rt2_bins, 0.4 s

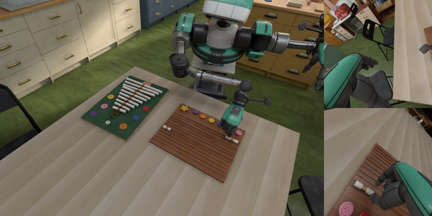R 590 122 59, -1 1 -100, 96 -29 -1, 11, tips 15 29 125, 15 65 126, 6 43 75, -10 40 66, -21 39 60. L 454 367 318, 0 0 -100, -98 -18 0, 96, tips 15 12 123, 21 -106 124, 4 -106 125, -13 -107 122, -28 -104 102. Base. Camera 1214 -52 760, -69 -17 -70, -26 97 2

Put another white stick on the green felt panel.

0 130 128 105 127 126 126 229 128 128 128 128 128 128 128 128 128 128 128 128 128 128 128 128 128 128 128 128 128 0 128 128 128 128 128 128 128 128 128 128 128 128 128 128 128 128 128 128
